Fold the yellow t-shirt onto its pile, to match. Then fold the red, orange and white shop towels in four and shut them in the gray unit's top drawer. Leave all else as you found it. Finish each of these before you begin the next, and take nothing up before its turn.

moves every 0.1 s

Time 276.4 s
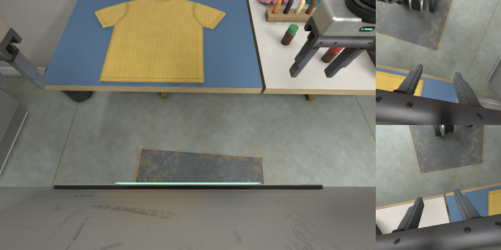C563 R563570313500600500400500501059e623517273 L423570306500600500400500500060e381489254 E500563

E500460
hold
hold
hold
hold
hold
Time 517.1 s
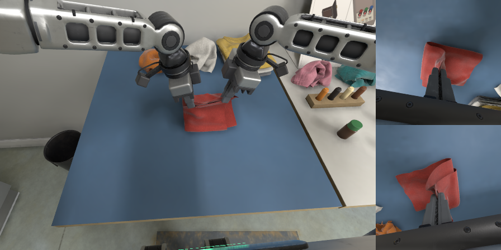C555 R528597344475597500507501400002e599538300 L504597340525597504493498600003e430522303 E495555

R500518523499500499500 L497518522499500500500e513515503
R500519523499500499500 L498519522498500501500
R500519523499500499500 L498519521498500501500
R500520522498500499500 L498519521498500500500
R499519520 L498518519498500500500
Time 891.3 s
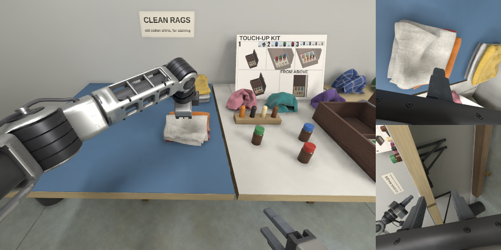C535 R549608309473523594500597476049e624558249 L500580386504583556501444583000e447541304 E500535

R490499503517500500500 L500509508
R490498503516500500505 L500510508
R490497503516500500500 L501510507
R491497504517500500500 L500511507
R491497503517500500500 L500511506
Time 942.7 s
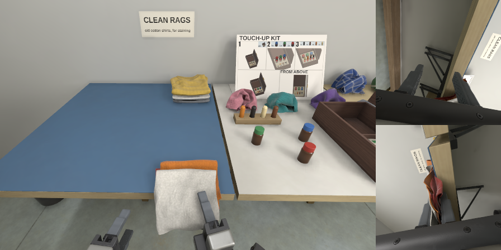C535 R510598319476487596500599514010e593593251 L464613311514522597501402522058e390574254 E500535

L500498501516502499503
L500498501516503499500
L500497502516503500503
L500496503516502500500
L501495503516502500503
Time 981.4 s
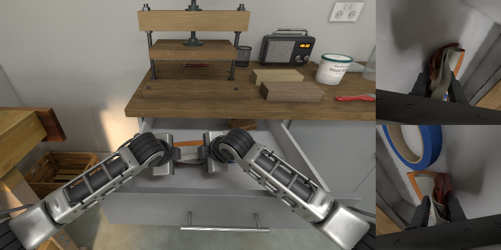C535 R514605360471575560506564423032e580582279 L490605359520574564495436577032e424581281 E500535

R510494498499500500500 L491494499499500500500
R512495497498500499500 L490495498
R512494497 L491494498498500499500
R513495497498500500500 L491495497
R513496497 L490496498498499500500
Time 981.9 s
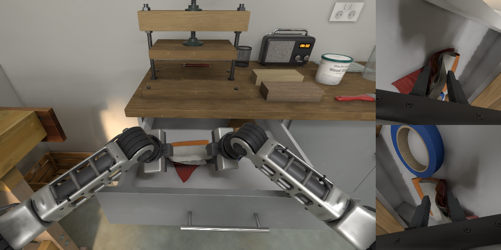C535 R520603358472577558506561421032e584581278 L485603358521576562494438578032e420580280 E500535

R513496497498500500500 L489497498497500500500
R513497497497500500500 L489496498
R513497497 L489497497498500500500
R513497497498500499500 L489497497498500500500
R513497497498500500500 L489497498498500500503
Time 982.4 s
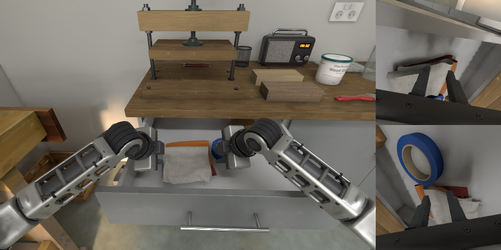C535 R527601357472579555506558419032e589579277 L479601356521578559494441581032e416578279 E500535

R512496498498500500500 L489497498498500500503
R511497497498500500500 L491497498498500500500
R510497498498500500500 L491497499498500500500
R507498499498500500500 L494498499
R504499500 L497498500499500500500
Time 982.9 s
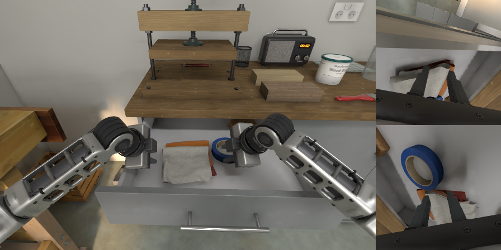C535 R532599356472581552506556417032e593577276 L475599356521580556494444582035e413577279 E500535

R502500500
L499500500
hold
hold
R500498499 L500498500
R500496499 L500496500
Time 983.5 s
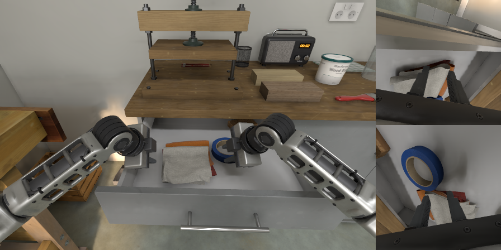C535 R532599356472581552506555417032e593577276 L475599356521580556494444583035e412577279 E500535

R501491499499501499500 L500492499499500500500
R501488499498501499500 L499489499
R501484498498502499500 L499485499498501500500
R502482496498502498496 L498482498498501501500
R501479493497502498500 L497479497498501501500
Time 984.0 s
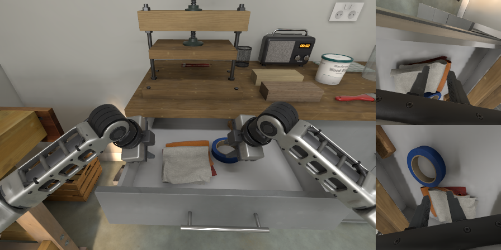C535 R533592354475583550505553415028e593574279 L474592355521582554495446584035e412574281 E500535

R501478490496503498497 L497478496497501501500
R500480488496504498500 L497478494496501501500
R499483486496503498496 L497479493497501501503
R499484482495503498500e495496506 L496479492497502501500
R499485478495503497496 L495480490496502501500
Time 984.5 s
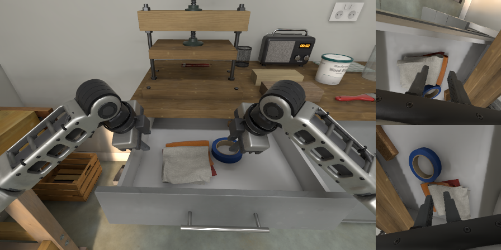C535 R533582347481587545502546411021e592570283 L472581352520585548498451587038e412568285 E500535

R498487475495504497500 L496481489496502501500
R498489472494504497496e505487506 L496483488497501501500
R499491471494503498500e510482506 L495485488497501501500
R500493472495503498497e510483504 L495487488497502501500
R499496471495503498500e508487503 L495489488497502500500
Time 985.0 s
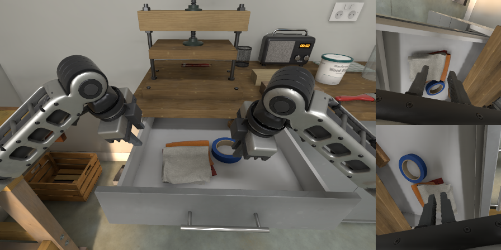C535 R532576333487592538498538408010e594564285 L470572345520588543502456590038e410564287 E500535

R498498471496502498500e508487502 L495491489497501500500e493491500
R498501469497501498500e510486501 L494493489498500501500e490490499
R498502467497500498497e512484500 L494494489498500501500e490490498
R498503466497500499500e512482500 L494495488e490491497
R498503466497500499500e511482500 L494494488498500500500e490491497
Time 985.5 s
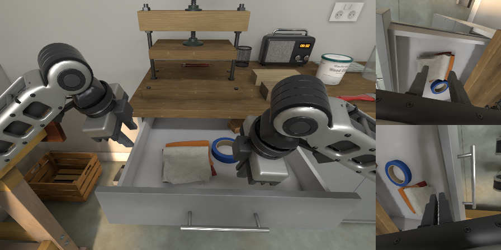C535 R531576316491594533497533406005e600556286 L467568339520590539503460591038e405559286 E500535

R499504469496501499500e507484501 L494495489498499501500e491491497
R499505473496501499495e504487501 L495496490e491491497
R499506481497500499500e502491501 L495497492498500501500e492491498
R499507487498500499500e501494501 L496497493e492492498
R499510494500500499500e503494500 L497497494e493492497
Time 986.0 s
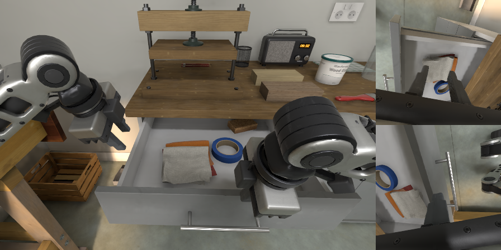C535 R530579303494596528497528404000e602550286 L464566334518591537503462593038e401554285 E500535

R500515498503500499500e505494497 L497497495e493492498
R500521501504500500500e507497495 L497498496e493493497
R500525502504500500500e506505494 L498499496e494493497
R500526503503500500500 L499498497e495493498
R500524503503500500500 L499498498e495493498
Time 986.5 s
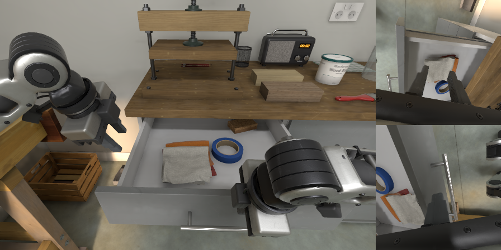C535 R530591304495594534497534406000e604551284 L463565332518591537503462593038e397551283 E500535

R500521503503500500500
R500516502
R500511502501500500500 L500500499
R500507502501500500500
hold
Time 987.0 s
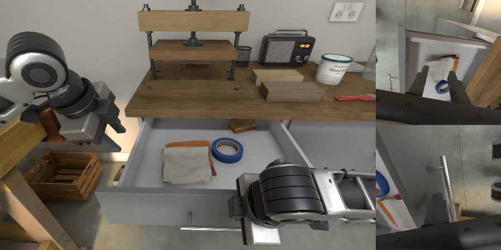C535 R530598305495593537497537407000e605555282 L463565332518591536503463593038e397550283 E500535

hold
hold
hold
R501500501501500500500
R501500503
R501500504501500500500
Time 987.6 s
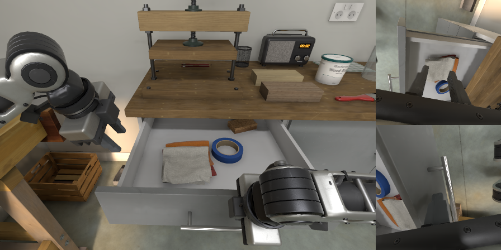C535 R531599306495592538497538408000e605555281 L463565332518591536503462593038e396550283 E500535

R500500506502500500500
R500500507
R500500508502500500500
R500500510503500500500
R501500512503500500500
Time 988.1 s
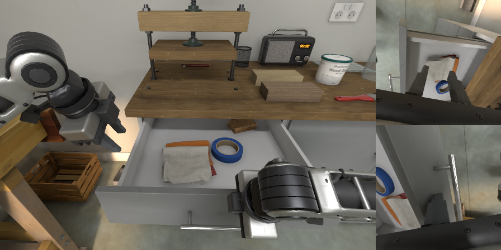C535 R531599310495591542497541409000e605555282 L463565332518591536503462593038e397550283 E500535

R501500515504500500500
R501500518505500500500
R501500518505500500500
R501500520505500500500
R501500521505500500500
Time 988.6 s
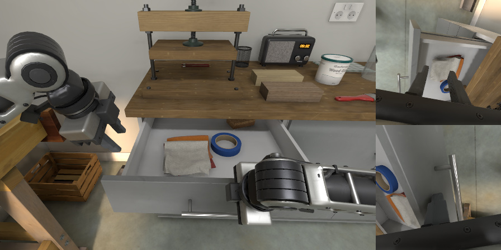C535 R531599318494587548498548412000e605555281 L463565332518591536503462593038e397550283 E500535

R501500523506500500500
R501500524507500500500
R501499525507501500500
R501499525507501500500
R501499525507500500500
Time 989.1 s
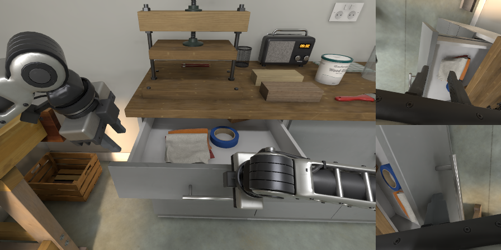C535 R531599329495582557497557418000e605555282 L463565332518591536503462593038e397550283 E500535

R501499525507500500500
R501499525507500499500
R501499525507500499500
R501499525507500500500
R501499525507500500500e497498504
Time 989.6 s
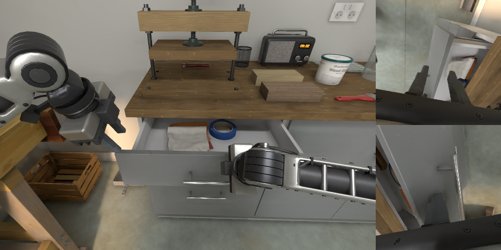C535 R532599342495575566498566425000e603556283 L463565332518591536503462593038e397550283 E500535

R501499525507500500500
R501499525507500500500
R501498524507500500500
R501498524506500500500
R501498525506500499500
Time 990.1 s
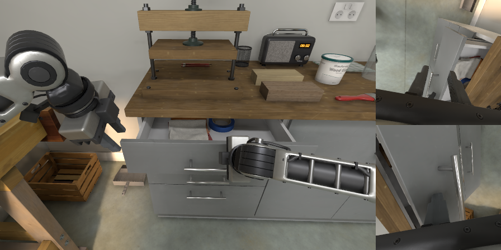C535 R532599354495567574498574432000e601556284 L463564332518591536503462593038e397550283 E500535

R501498525507501499500
R501499524508500500500
R501499524507500500500
R501499524506500500500
R501499524507500500500
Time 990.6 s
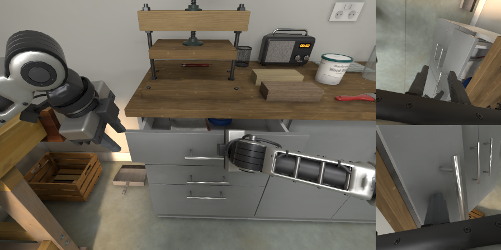C535 R533599366495558581498581442000e598558286 L463564332518591536503462593038e397550283 E500535

R501499524507500500500
R501499524506500500500
R500498524506500500500
R500499523506500499500e490500506
R500499521505500499500e490499506
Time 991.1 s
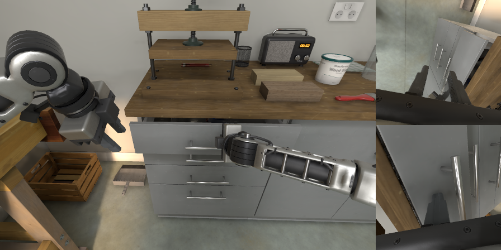C535 R533599378496549587499587451000e593560288 L463564332518591536503462593038e397550283 E500535

R500499520504500500500e491499506
R500499518e492499505
R500499517
R500499515
R500499514
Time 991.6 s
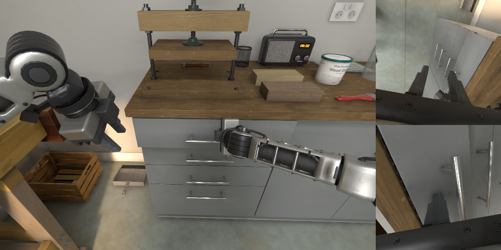C535 R533599387496547588499588453000e589559291 L463565332518591536503462593038e397550283 E500535

R500499512
R500499511
R500499509
R500500508
R500500507
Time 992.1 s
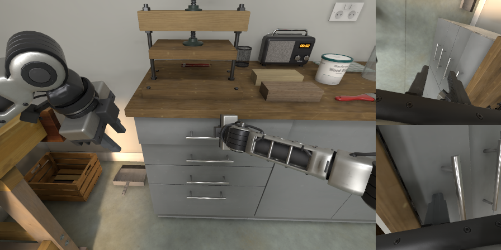C535 R533599392496547588499588453000e586558293 L463565332518591536503462593038e397550283 E500535

R500500506
hold
R500500501
hold
hold
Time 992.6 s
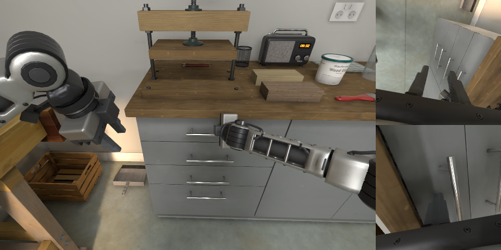C535 R534599394496547588499588453000e584558294 L463565332518591536503462593038e397550283 E500535

hold
hold
R500502499
hold
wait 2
R500500502
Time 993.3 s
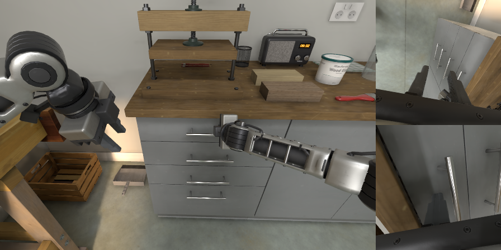C535 R534599393496547588499588453000e584558293 L463565332518591536503462593038e397550283 E500535

R500500504
R500499505
R500499504
R500500502
hold
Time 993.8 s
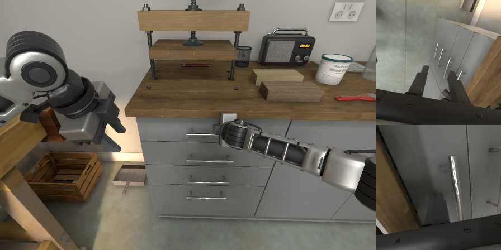C535 R534599395496547588499588453000e583558294 L463565332518591536503462593038e397550283 E500535

hold
R500500501
hold
R500500501
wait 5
R500499501
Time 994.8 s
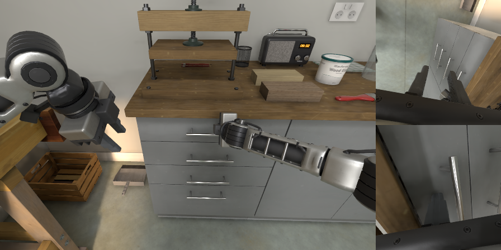C535 R534599395496547588499588453000e583558294 L463565332518591536503462593038e397550283 E500535

hold
hold
hold
R500500501
hold
R500500501
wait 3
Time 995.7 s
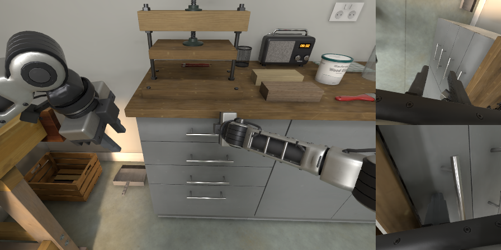C535 R534599396496547588499588453000e582558294 L463565332518591536503462593038e397550283 E500535

R500500501
R500500502
hold
hold
R500500501
R500500502
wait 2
R500499500
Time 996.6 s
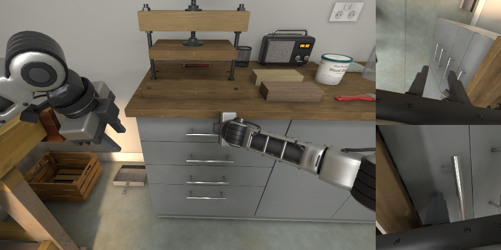C535 R534599397496547588499588453000e582558295 L463565332518591536503462593038e397550283 E500535

R500498497
R500495492
R501493486
R501490481
R501488477
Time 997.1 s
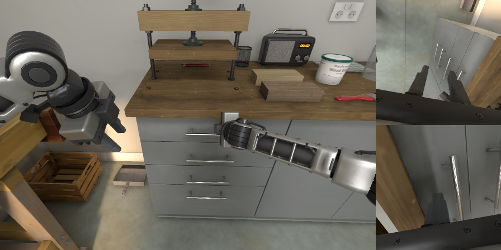C535 R534595390496547588499588453000e587557293 L463565332518591536503463593038e397550283 E500535

R502486474
R502486473499500500510
R503486473495500500508e518488494
R503486473492499501500e518483495
R505486473490499501506
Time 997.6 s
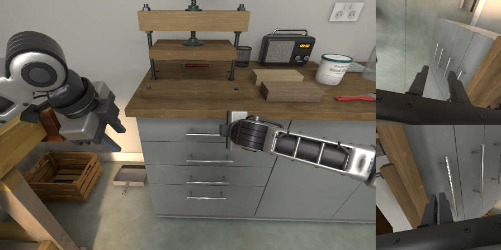C535 R535588375494553584498584446007e597553289 L463565332518591536503463593038e397550283 E500535

R506486472489499501512
R506485473489499502500
R507486473490499502506
R508486473490498501500
R508486473489498501506
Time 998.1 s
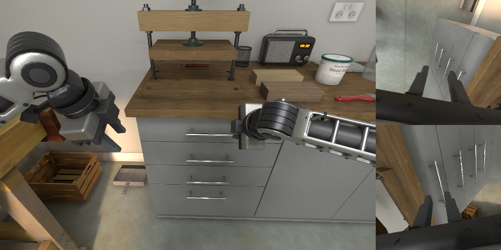C535 R539580360491568573498573431030e605546285 L463565332518591536503463593038e397550283 E500535

R508486473489499502500
R508486474490499502506
R510487474489499501500
R511487474489499501505
R511487473489499502500
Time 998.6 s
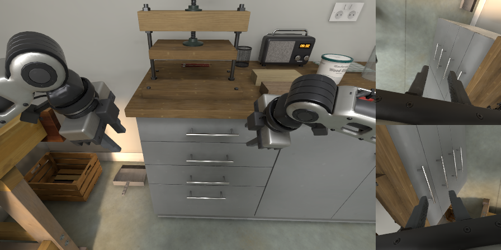C535 R544573346488581558497558419041e612539279 L463565332518591536503463593038e397550283 E500535

R512487474490500502505
R513488475490500501500
R512489477490499501503
R510491481492499501500
R509493486494499501500
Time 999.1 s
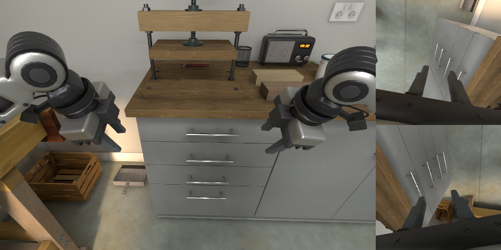C535 R550567334485589544497544410049e618535273 L463565332518591536503462593038e397550283 E500535

R506495491496500501500
R503497494497500501500
R501499497
hold
hold
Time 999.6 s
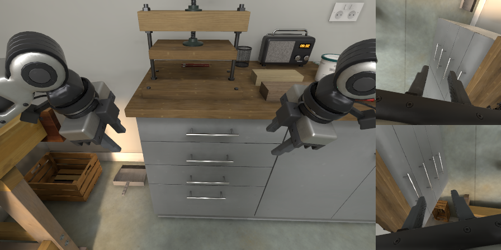C535 R551566332484590541497541409049e619534271 L463565332518591536503462593038e397550283 E500535

hold
hold
hold
hold
hold
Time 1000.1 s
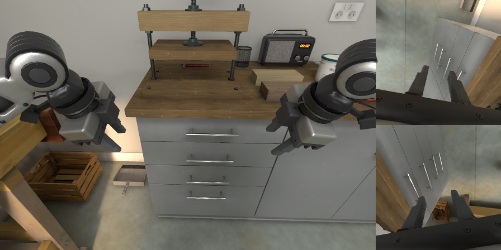C535 R551566332484590541497541409049e619534271 L463565332518591536503462593038e397550283 E500535

done
